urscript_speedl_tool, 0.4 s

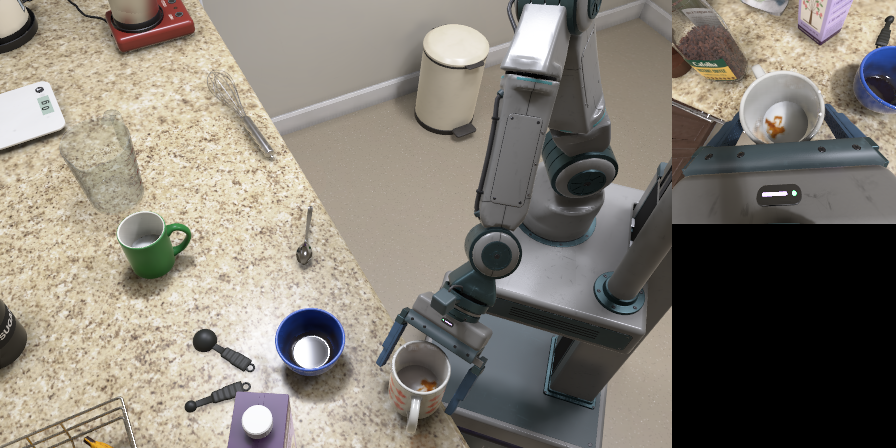R 120 870 381, -44 70 -56, -78 1 62, 110. Camera 921, 0 79 61, 100 0 0

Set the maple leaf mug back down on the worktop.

speedl(in_tool([0.001, 0.000, -0.025, 0.00, 0.00, 0.00]), a=5)
rq_move(0)
